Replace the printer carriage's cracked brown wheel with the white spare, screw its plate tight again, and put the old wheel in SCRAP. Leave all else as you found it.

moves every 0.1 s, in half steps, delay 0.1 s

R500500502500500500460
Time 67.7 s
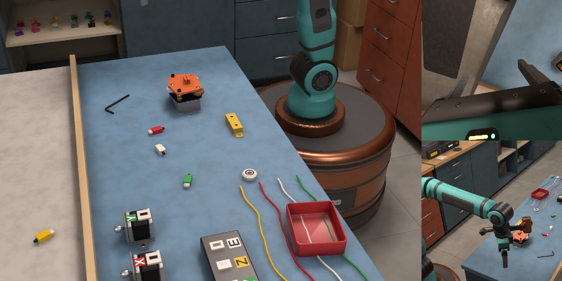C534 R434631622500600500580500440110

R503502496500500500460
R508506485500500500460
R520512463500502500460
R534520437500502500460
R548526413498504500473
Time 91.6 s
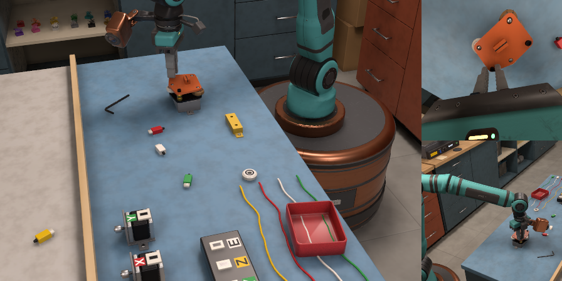C534 R469659558500600500472500404016

R498500502500640500500
R498500502500640500500
R498500502502642500500
R500500502500642498500
R500498502500642498500
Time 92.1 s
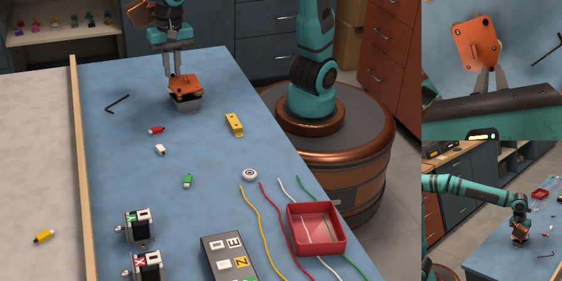C534 R469659558500600500404499472016

R500498502500640498500
R498498502500614500500
R498500502500570500500
hold
hold
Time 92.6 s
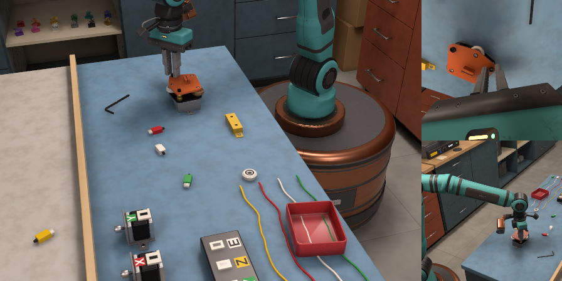C534 R469659558499600500417500556016

R500500504500502498500
hold
hold
R500500502500500500484
hold
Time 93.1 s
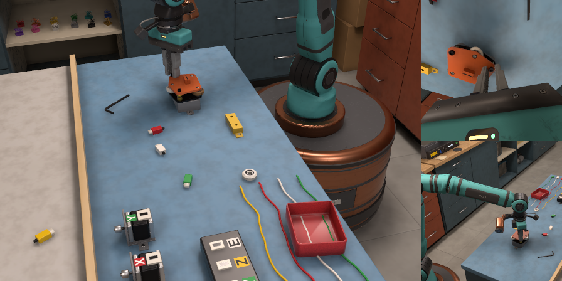C534 R469659558500600500419500559016

hold
hold
R498500502500490500500
R498498502500450500500
R498498502500408500500
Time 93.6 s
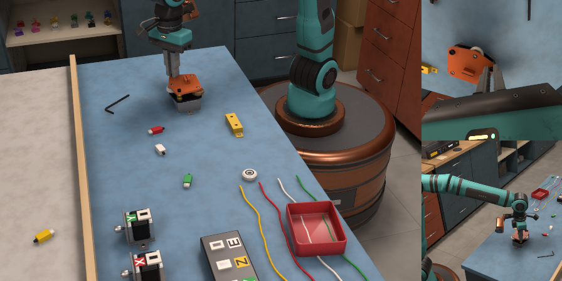C534 R469659558500600500418500557009

R498498502500376500500
R498498502498364502500
R498498502498360502500
R500498502498358502500
R500498502498358502500
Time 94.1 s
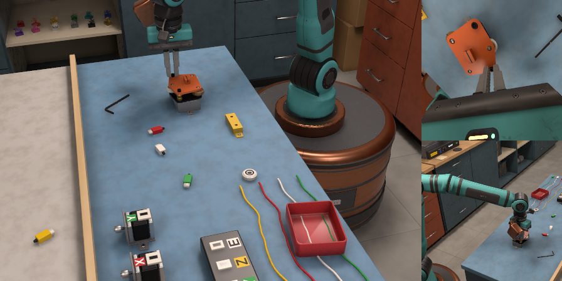C534 R469659558500600500404500473009

R500498502498358500500
R500498502498358500500
R500498504500358500500
R500498504498358500500
R500498504498360500500
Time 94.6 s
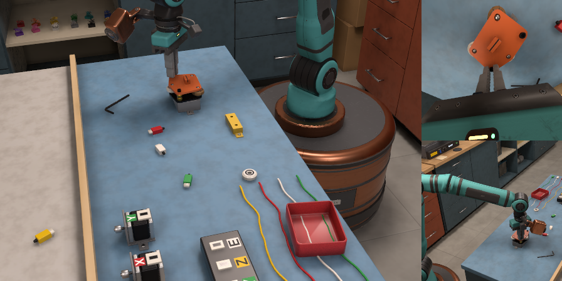C534 R469659558500600500472500404009

R500498504498360500500
R500498504500358500500
R500498504500358500500
R500498504500358498500
R500498504500360498500
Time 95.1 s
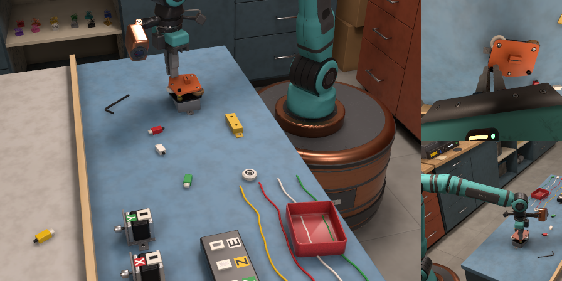C534 R469659557499600500566500425009

R500498504500360498500
R500498504500358500500
R500498504502358500500
R500498504502358500500
R499498504502358500500
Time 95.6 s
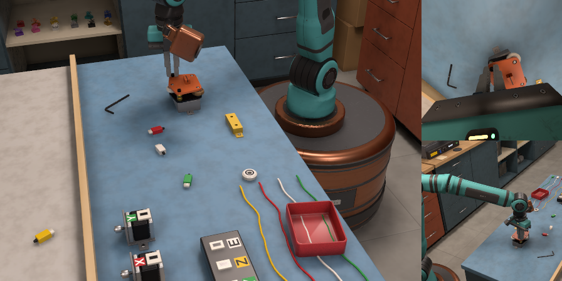C534 R469659557499600499599501515009

R499498504502358498500
R499498504502358500500
R499498504502360500500
R499498504502360500500
R499498504502360500500
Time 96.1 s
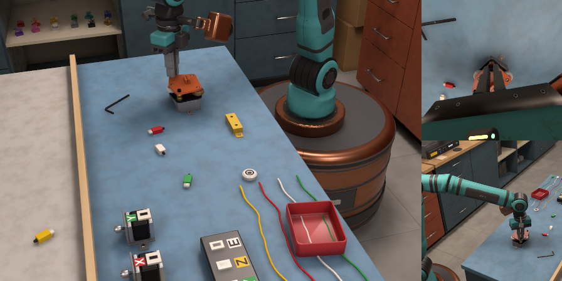C534 R469659558500600499540501592009

R499498504502358500500
R499498504500360502500
R499498504500390502500
R499498504500434502500
hold
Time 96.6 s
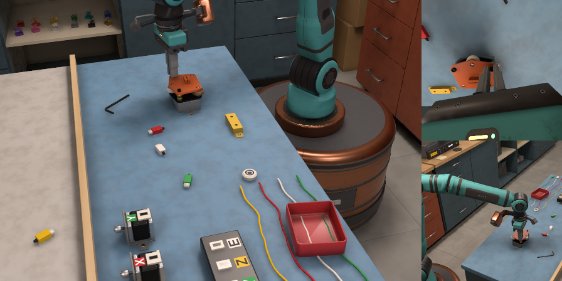C534 R469659558500600499451501587009

hold
hold
hold
R498498502500546500510
R498498502500590500507
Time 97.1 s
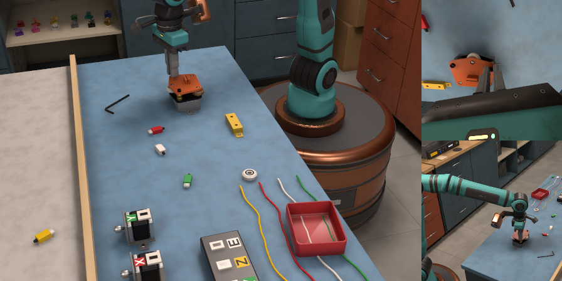C534 R469659558500600500445500584010

R498500502500626500500
R500500502500638500500
R500500504500640500500
R500500504500642498500
R500500504498642498500
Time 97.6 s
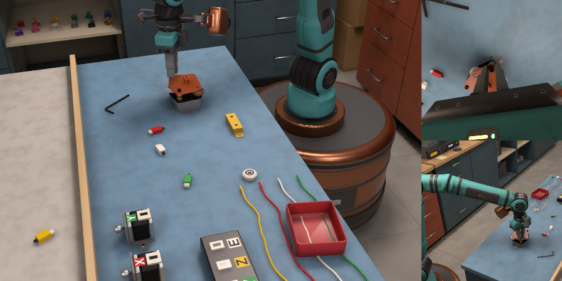C534 R469659558500600500529500596016

R500500502498642500500
R500498502498642500500
R500498502500640500500
R498498502500640500500
R498500502500642500500
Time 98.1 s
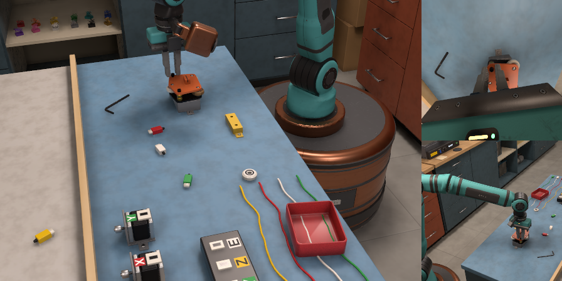C534 R469659558500600500596500526016

R500500502498642500500
R500500504498642500500
R500500504498642502500
R500500504500642502500
R500500502500640500500
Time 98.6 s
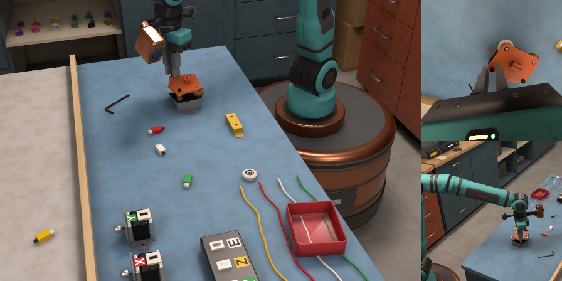C534 R469659558500600500574500432016

R500498502500640500500
R498498502500640500500
R498498502500642500500
R500500502500642500500
R500500502500642500500
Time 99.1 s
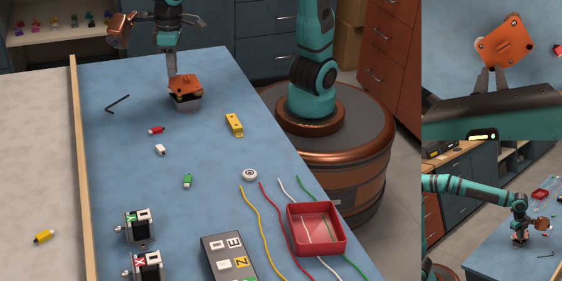C534 R469659558500600499482499402016

R500500502502642500500
R498500502502642500500
R498500502502642500500
R500500504500640500500
R500498504500640500500
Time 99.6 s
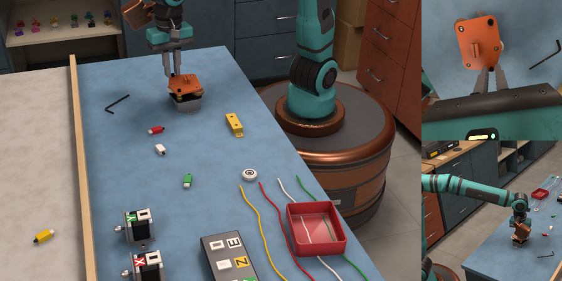C534 R469659558500600500407500463016

R500498504500642500500
R498500502500642498500
R498500502500614498500
R500500502500570498500
hold
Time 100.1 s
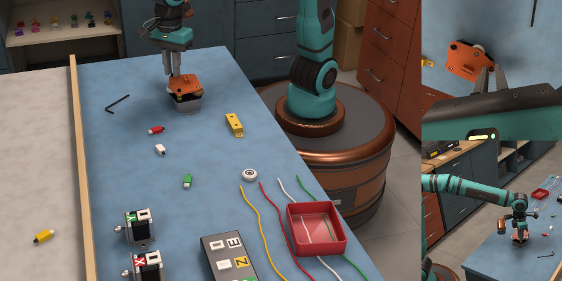C534 R469659558500600500415500552016

hold
hold
hold
R498500502500500500484
hold
hold
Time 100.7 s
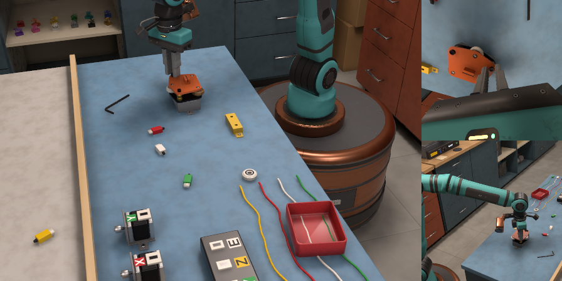C534 R469659558500600500419500559013

hold
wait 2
R498502502500490500500
R498502502498450500500
R498502502498408500500
R498500502498376500500
